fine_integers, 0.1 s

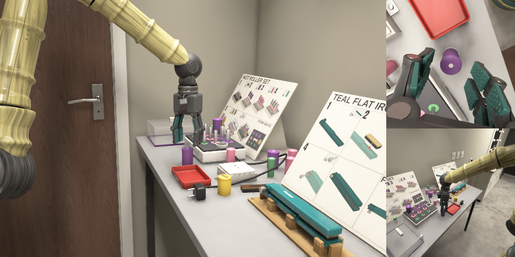R 490 -575 945, -1 0 -100, 28 96 0, 59. Camera -579 -791 1240, 96 18 -23, 18 -98 1
48976,-57544,94478,-4492,-31030,-18,5950

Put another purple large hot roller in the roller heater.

48988,-57584,92939,-4627,-31009,-25,5952
